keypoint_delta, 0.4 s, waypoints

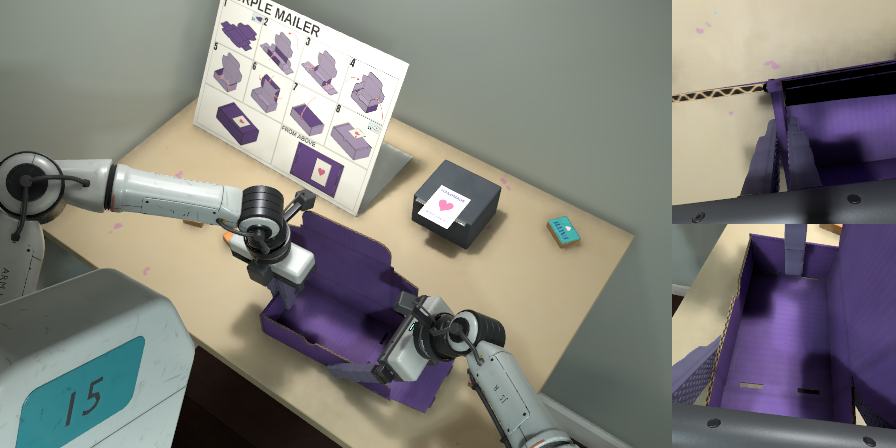R 21 1067 607, -60 70 38, 54 0 84, 120. L -103 1061 685, 5 99 9, 85 0 -53, 9. Base. Camera 1087, -1 78 62, 100 1 0

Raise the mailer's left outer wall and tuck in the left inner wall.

R500500501504503501498503494 L499517500495499501503499497 B500500500
